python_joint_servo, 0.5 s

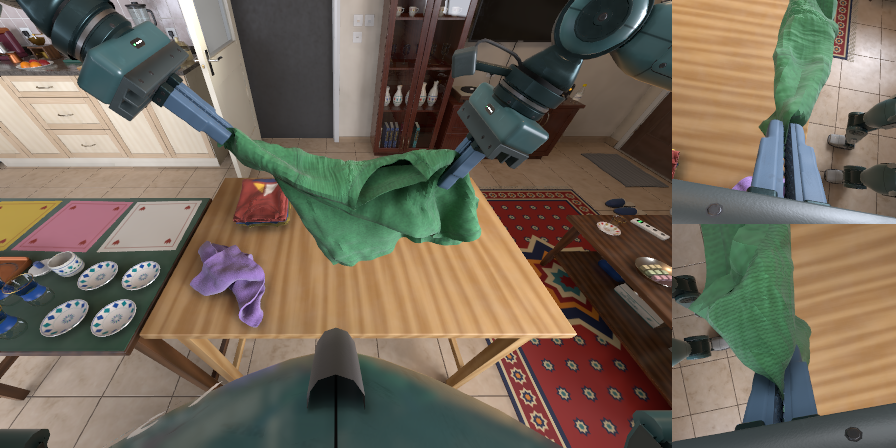R joints 107 56 -87 109 113 -82 -37, 433 -171 1205, 8 38 -92, 100 1 9, 3. L joints 96 57 -65 104 122 -83 -38, 432 154 1282, 7 -64 -76, -100 0 -9, 4. Torso joints 497. Base. Head 0 45. Camera 111 0 1427, 71 0 -71, 0 -100 0
right.servo_j([1.861, 0.980, -1.522, 1.901, 1.975, -1.425, -0.640])
right.gripper.move(0.003)
left.servo_j([1.667, 0.993, -1.139, 1.813, 2.127, -1.443, -0.657])
left.gripper.move(0.004)
torso.move(0.497)
base.move(0.000, 0.000, 0.000)
head.move(0.000, 0.787)

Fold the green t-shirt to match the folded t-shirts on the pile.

right.servo_j([2.036, 0.876, -1.528, 1.797, 1.996, -1.669, -0.589])
right.gripper.move(0.000)
left.servo_j([1.617, 1.027, -1.148, 1.849, 2.108, -1.407, -0.686])
left.gripper.move(0.000)
torso.move(0.498)
